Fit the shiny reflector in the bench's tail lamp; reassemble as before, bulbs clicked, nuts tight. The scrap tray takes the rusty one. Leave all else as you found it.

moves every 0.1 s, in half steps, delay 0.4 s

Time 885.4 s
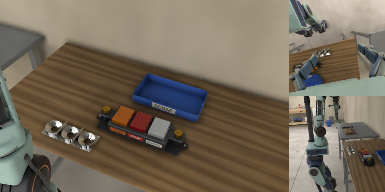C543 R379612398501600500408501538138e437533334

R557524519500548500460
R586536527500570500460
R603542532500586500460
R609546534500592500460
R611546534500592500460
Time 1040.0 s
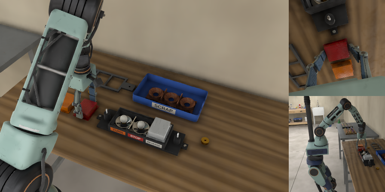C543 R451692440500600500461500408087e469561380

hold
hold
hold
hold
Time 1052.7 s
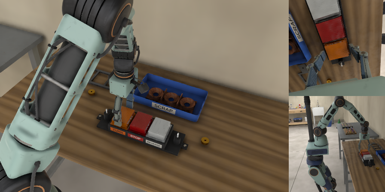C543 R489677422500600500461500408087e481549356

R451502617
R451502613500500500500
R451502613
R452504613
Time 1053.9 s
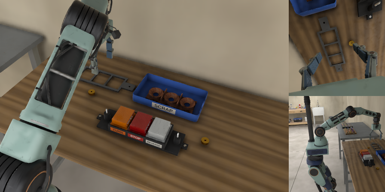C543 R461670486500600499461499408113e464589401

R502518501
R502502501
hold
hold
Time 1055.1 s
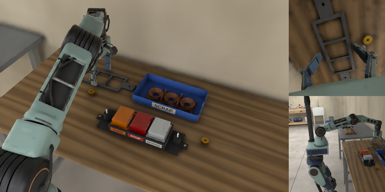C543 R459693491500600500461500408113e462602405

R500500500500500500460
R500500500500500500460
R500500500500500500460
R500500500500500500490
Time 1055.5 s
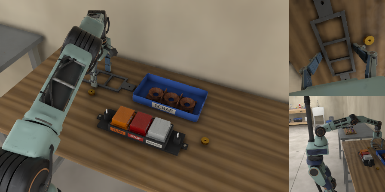C543 R459694491500600500461500408111e462603406

R500500500500500500490
R500500500500500500490
hold
hold
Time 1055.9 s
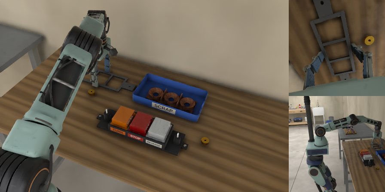C543 R459694491500600500461500408099e462603406

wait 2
R500470500
R500434500
R502400499
R506390493
R519410470e528434469
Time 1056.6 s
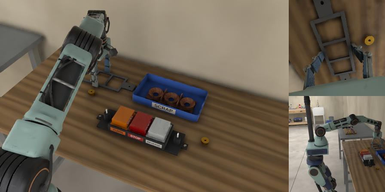C543 R459693491500600500461500408099e462601405

R533444443e550418450
R549474416e559408434
R559490398e556408423
R563498389
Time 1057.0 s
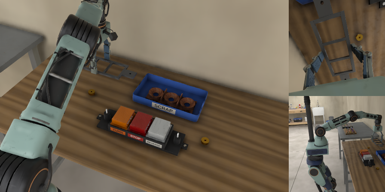C543 R460673490500600501461501408099e462593403

R566500388
R566500388498498501500
R565500390
R565500390
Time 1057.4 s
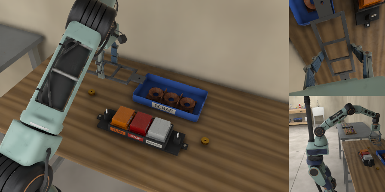C543 R473669468501600501460501408099e476569384

R566500388
R565498392
R564502394
R556514408
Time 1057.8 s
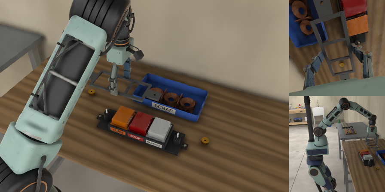C543 R488669444500600501461501408099e482556366

R544528427
R525540457
R509544482
R503528497
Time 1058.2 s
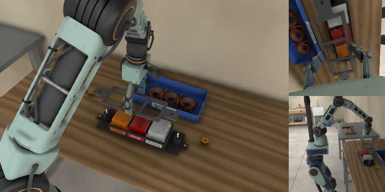C543 R501670421500600501461501408099e485549351

R500510500
hold
hold
R500508500
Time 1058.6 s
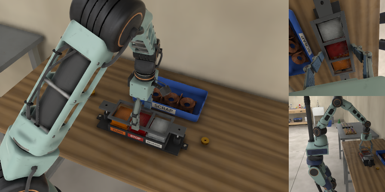C543 R505678415500600500461500408099e488551351

R500518500
R500524500
R500524500
R500522500
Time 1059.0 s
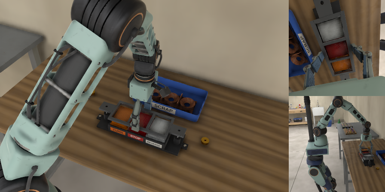C543 R505678415500600500461500408099e488551351

R500518500
R500510500
hold
hold
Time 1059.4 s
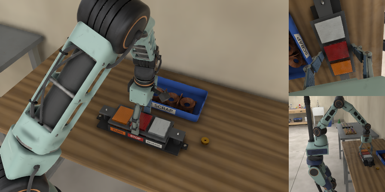C543 R505684415500600500461500408099e490554354

R500504500500500500514
hold
hold
hold
R499482502
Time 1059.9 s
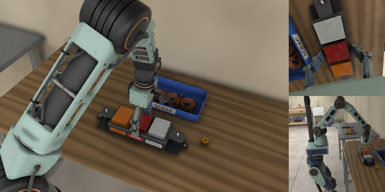C543 R505685415500600500461500408100e490554355

R499454502
R494430507500498500500
R483420516500492500500
R462436537500482500460
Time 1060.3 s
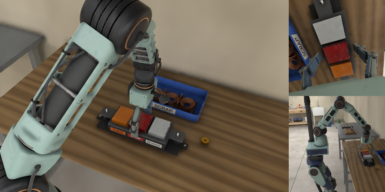C543 R505685415500600500461500408113e490554354

R438464561500470500460
R419488578500462500460
R411498584500460500460
R411500584500460500460
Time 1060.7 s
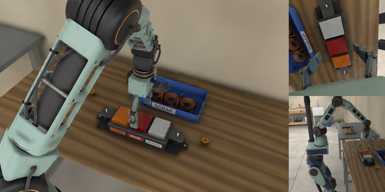C543 R503672417500600500463500407113e485549350

R411500584502458501460e497536562
R411502584502458501500
R410500586502458501500
R410504586502460501500
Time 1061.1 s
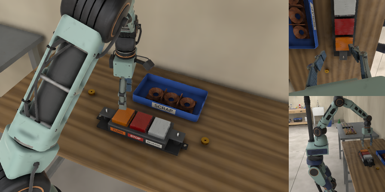C543 R485667434500600500492500400071e481553362

R416508580502462501500
R433528564502468501500
R454558543502478501500
R476574524502490501500
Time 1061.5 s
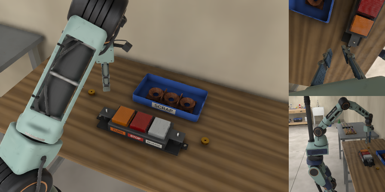C543 R468667451500600500520500402038e480560373

R493566508
R500544500502500501500
R501520498
hold
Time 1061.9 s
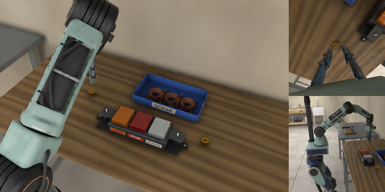C543 R452676465500600499544499410038e474573389

hold
hold
hold
R501518498
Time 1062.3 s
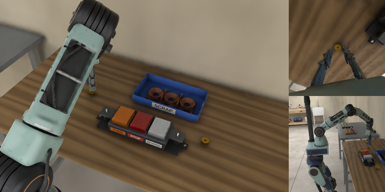C543 R452684466500600500544500410038e474576390

R501536496
R501544496
R501538498
R501524498
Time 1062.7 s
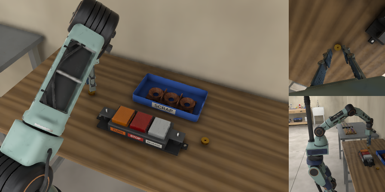C543 R452684466500600500544500410038e474576390

hold
hold
R499498502500500500462
hold
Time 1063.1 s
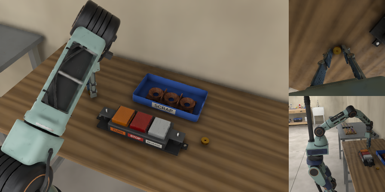C543 R452693465500600500544500410038e475579392

hold
hold
hold
hold
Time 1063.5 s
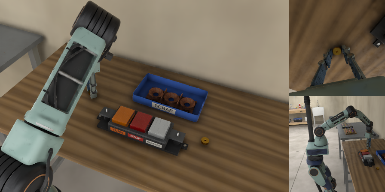C543 R452693465500600500544500410033e475580392

hold
hold
R500472500500490500500
R500438500500478500500
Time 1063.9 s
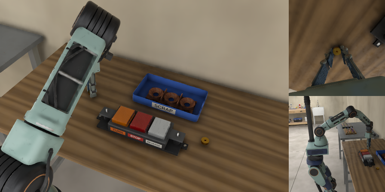C543 R452693465500600500544500410026e475580392

R502408499500468500500
R503398497500464500500
R512418481500464500500e519464464
R522450459500466500500
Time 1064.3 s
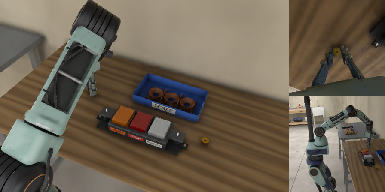C543 R452687465500600500550500414026e475577391

R541478431500464500500
R552492409500460500500
R557498398500458500500
R557500396500458500500
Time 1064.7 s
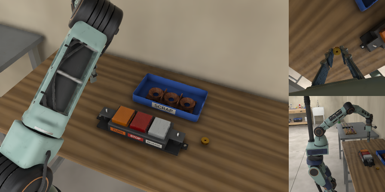C543 R455670461500600500572500430026e479568382

R552508407498462501500
R542516427498466501500
R524526459498474499500
R509534482498484499500
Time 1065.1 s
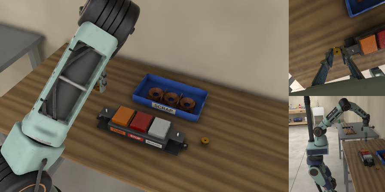C543 R465669443500600501587500451026e485560369

R501524496498492499500
R500508500
hold
hold
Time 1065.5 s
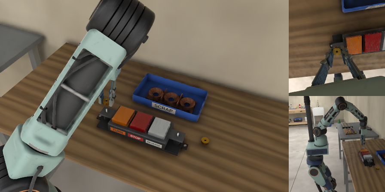C543 R473673429500600500596500472026e491556357

R500504500
R500508500
R500514500
R500518500
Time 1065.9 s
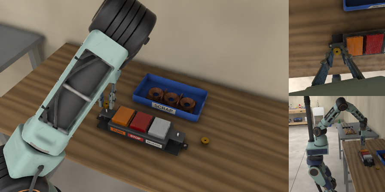C543 R473675429500600500597500475026e492558358

R498520499
R498518499
R500512500
hold
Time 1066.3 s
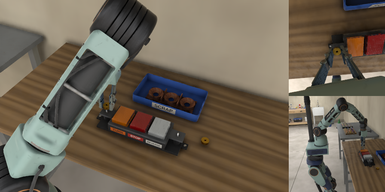C543 R473678429500600500597500474026e493559359

hold
R499502502
R499504502
hold
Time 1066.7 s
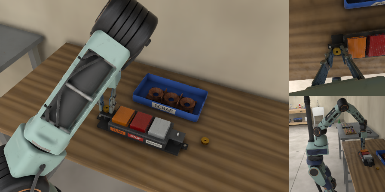C543 R473681429500600500597500474026e493560360

hold
R500504500500550500500
R500506500500600500500
R499506502500620500500
R499506502498622501500
R498506501498622501500e463486512
R498506501498620499500
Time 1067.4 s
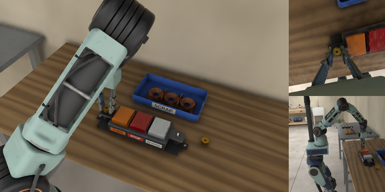C543 R473681429500600500582500443026e489557361

R498506501498622499500
R498506501498622501500
R497506503499622502500
R497506503500622500500
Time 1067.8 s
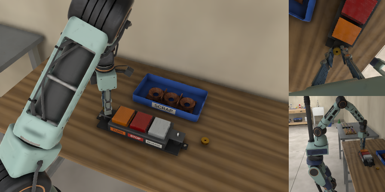C543 R473680429500600500507500400026e481553363

R497506503498620499500
R497506503498620501500
R499506504500622500500
R499506504500620500500
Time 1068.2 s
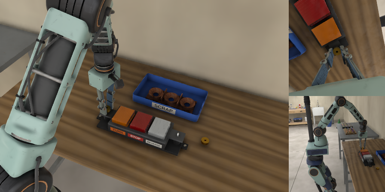C543 R472680429500600500434500425026e474551365

R499506504500622500500
R499506504500622500500
R499506504500620500500e473500513
R499506504500620500500
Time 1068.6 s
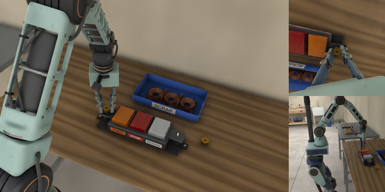C543 R472680429500600500401500515026e464549368

R499506502500624500500
R499506502500624500500
R499506502500622500500
R499506502498620499500
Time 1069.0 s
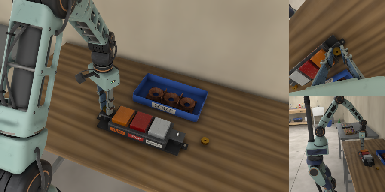C543 R472680429500600500440500580026e459548369

R500506500498622499500
R500506500500620500500
R500506500500622500500
R500506500498622499500
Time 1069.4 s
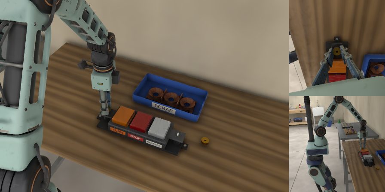C543 R472680429500600500536500593026e449549372

R500506500498622499500e468510511
R500504500500620500500
R499506498500604500500
R499506498499584498500e446520520
